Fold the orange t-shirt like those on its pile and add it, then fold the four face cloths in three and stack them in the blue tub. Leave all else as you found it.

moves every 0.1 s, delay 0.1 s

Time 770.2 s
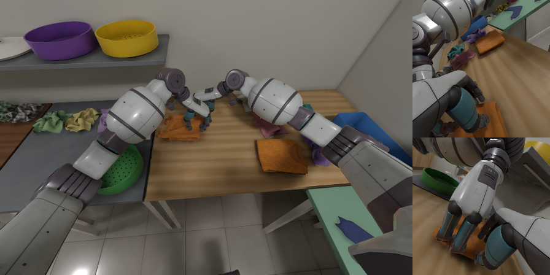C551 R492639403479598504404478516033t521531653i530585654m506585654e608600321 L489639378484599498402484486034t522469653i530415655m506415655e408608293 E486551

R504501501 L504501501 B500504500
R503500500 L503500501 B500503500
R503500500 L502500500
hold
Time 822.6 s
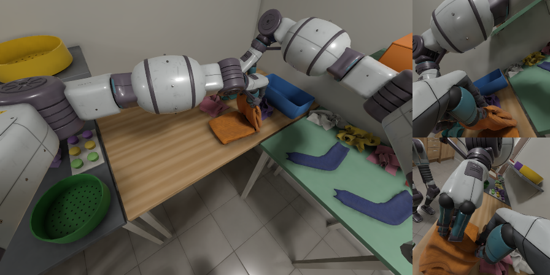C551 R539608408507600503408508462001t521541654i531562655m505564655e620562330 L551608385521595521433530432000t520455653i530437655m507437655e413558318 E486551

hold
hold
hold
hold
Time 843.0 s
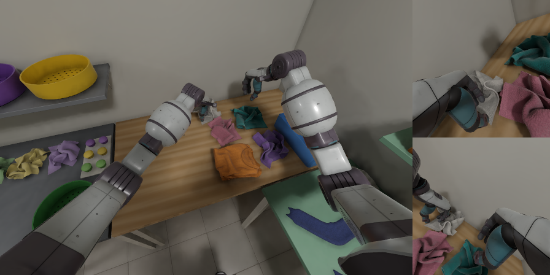C551 R553621420496600509463490592030t521532653i530583655m506583654e606622299 L496665423499600498480498402031t521468653i530417655m506417655e431622302 E493551

L500512501
L500510501
L500507501
L500506500
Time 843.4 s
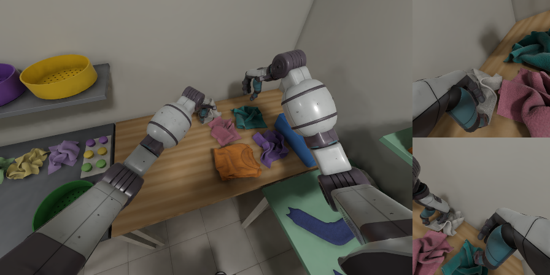C551 R553621420496599509463490592030t521532653i530583655m506583654e606622300 L496669424500600498480498402030t521468653i530419654m506417655e432623302 E493551

Li501498500
hold
Li501497501
Lt500498500i500499501m500502500
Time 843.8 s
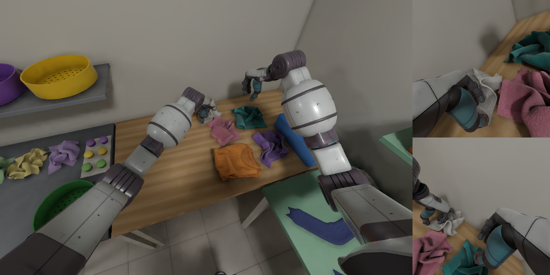C551 R553621420496600509463490592030t521532653i530583655m506583654e606622300 L496669424500600499480499402030t521468653i530418654m506417654e432623302 E493551

L500504500t500495500i500502501m500505500
L500504500i500503500
L500503500t500495500i500504500m500505500
Lt500496500i500505500m500505500
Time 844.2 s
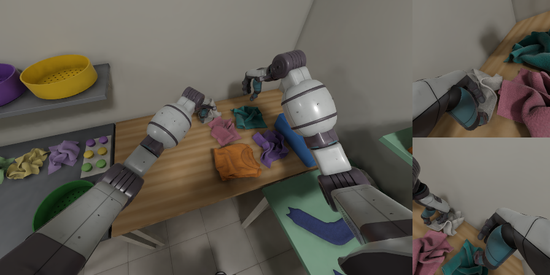C551 R553621420496600509463490592030t521532653i530583655m506583654e606622299 L496668424500600499480499402022t521463653i530420654m506422655e432623302 E493551

Lt500496500m500505500
Lt500496500i500505500m500505500
Lt500496500i500505500m500505500
Lt500496500i500505500m500505500
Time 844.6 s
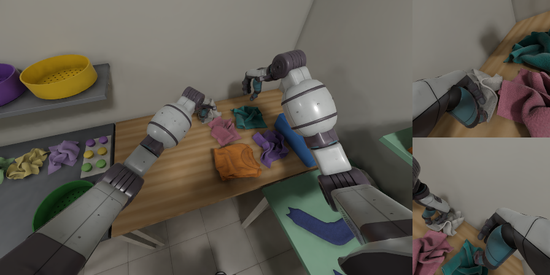C551 R553621420496599509463490592030t521532653i530583655m506583654e606622300 L496668424500600499480499402011t522458653i530425655m506428655e432623302 E493551

Lt500496500i500506500m500506500
Lt500496500i500506500m500506500
Lt500495500i500506500m500506500
Lt500495500i500507500m500506500
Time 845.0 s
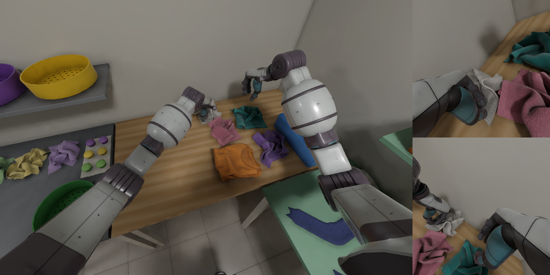C551 R553621420496599509463490592030t521532653i530583655m506583654e606622300 L496668424500600498480498402000t522453653i530431655m506435655e432623302 E493551

Lt500495500i500507499
Lt500495500i500507499
Lt500494500
Lt500493498i500507498m500503499
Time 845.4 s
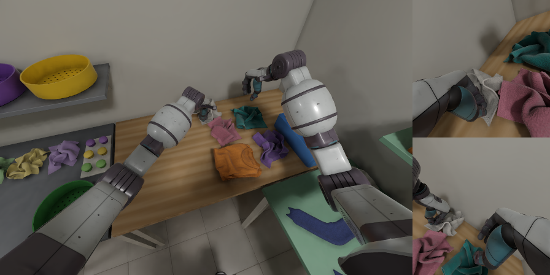C551 R553621420496599509463490592030t521532653i530583655m506583654e606622299 L496668424500600498480498402000t522450654i530435655m506439655e432623302 E493551

Lt502480492i499516494m501507496
Lt504468484i498524489m501511493
Lt505464483i498526488m501511493
hold
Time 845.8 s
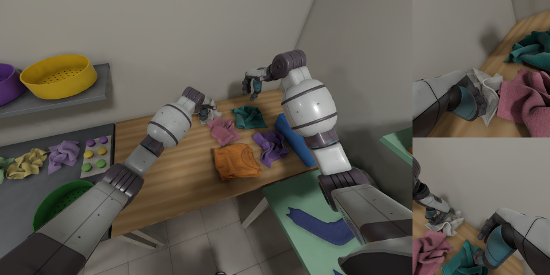C551 R553621420496599509463490592030t521532653i530583655m506583654e606622299 L496669424500600498480498402000t521447653i531438655m506441653e432623302 E493551

L500501499t505466484
L499497498500500500500
L497492496501500500500
L496487495503500499500
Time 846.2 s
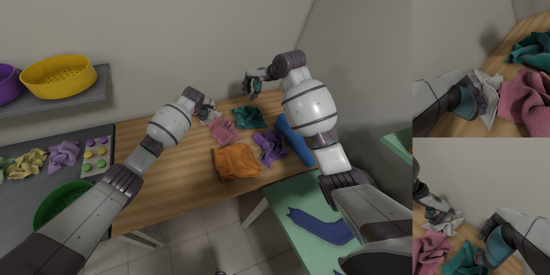C551 R553621420496600509463490592030t521532653i530583655m506583654e606622299 L495667423500600499480499402000t520447653i531438655m506441653e431623301 E493551

L495484495503500499500
L495483495503500499500
L497485496503500500500
L497489496502500500500
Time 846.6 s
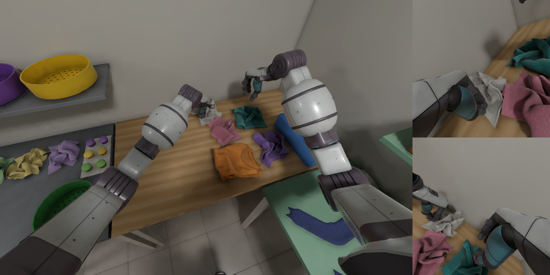C551 R553620420496599509463490592030t521532653i530583655m506583654e607622300 L494660421501600504480504402000t520447653i531438655m506441653e427625299 E493551

L498494498t501502500i499498500m500494501e493499499
L499497499
L500500500500500500500t500502500i500498500
Lt501494498i500504498m499500500
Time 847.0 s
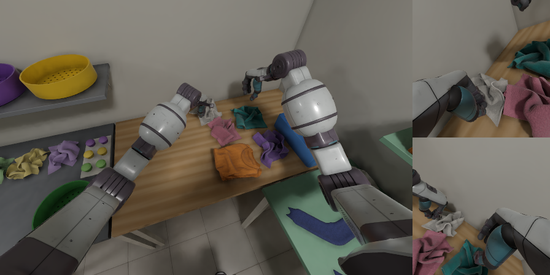C551 R553621420496599509463490592030t521532653i530583655m506583654e607622299 L493658421501600505480505402000t520449653i530434655m506436654e425624298 E493551

Lt501494498m500501499
Lt501498499i500502499m500501500
hold
Lt501498499
